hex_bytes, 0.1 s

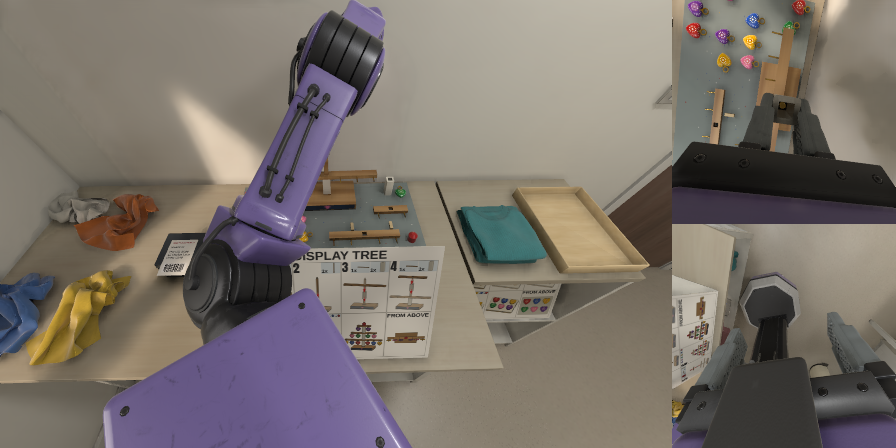R 378 319 -44, 0 100 0, 54 0 -84, 94. L -27 376 678, -42 91 -2, -5 0 100, 25. Base. Head 57 52. Camera 710, 0 78 62, 100 0 0

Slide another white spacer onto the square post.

800800800800800800000784804903800800800FFF800800800800800
